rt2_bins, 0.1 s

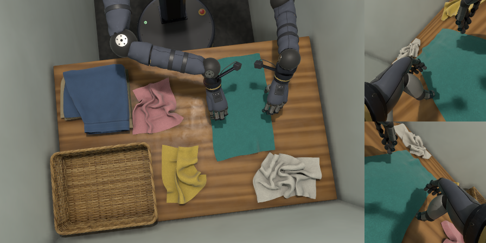R 645 70 76, 6 1 -100, 99 16 6, 68, tips 15 5 124, 21 89 125, 4 88 125, -13 89 121, -27 89 109. L 662 270 77, 6 -2 -100, -96 28 -6, 68, tips 15 -6 124, 21 -88 126, 4 -89 125, -13 -89 121, -27 -90 109. Base. Camera 784 -112 1169, -9 2 -100, 19 98 0

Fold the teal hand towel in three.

0 137 127 128 128 127 126 70 128 128 128 128 128 128 128 128 128 128 128 128 128 128 128 137 128 128 129 128 131 68 128 128 128 128 128 128 128 128 128 128 128 128 128 128 128 128 128 128
